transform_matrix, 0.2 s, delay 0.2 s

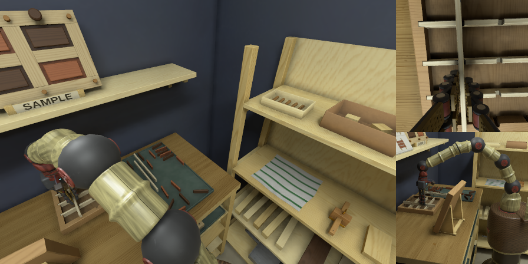R 730 -44 68, 3 -2 -100, -35 -94 1, 7. Base. Camera 21 113 771, 38 -71 -59, -88 -48 1
matrix: 0.937 -0.347 0.032 0.730 -0.347 -0.938 -0.020 -0.044 0.037 0.007 -0.999 0.068; gripper: 0.007
base: 0.000 0.000 0.000

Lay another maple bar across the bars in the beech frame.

matrix: 0.932 -0.361 0.015 0.726 -0.361 -0.932 -0.007 -0.046 0.016 0.001 -1.000 0.065; gripper: 0.000
